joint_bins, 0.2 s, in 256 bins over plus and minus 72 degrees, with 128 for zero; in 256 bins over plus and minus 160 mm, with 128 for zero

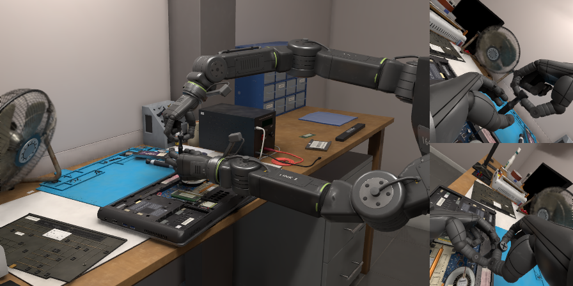R joints 103 45 -106 72 105 -46 -3, 664 -241 133, 3 6 -100, 89 46 5, 3, tips 19 28 89, 15 48 90, 5 38 53, -9 36 47, -18 35 43. L joints 55 -12 -57 48 -45 -9 174, 662 -235 110, 23 -97 0, -97 -23 0, 23, tips 13 -22 105, 20 -57 106, 5 -57 105, -8 -34 55, -18 -33 50. Torso joints 565. Camera 730 846 450, -14 -95 -28, -99 14 0

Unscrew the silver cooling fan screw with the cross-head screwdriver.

120 118 142 102 146 104 81 0 128 128 128 128 128 128 128 128 128 128 128 128 128 128 128 128 128 128 128 128 128 128 73 128 128 128 128 128 128 128 128 128 128 128 128 128 128 128 128
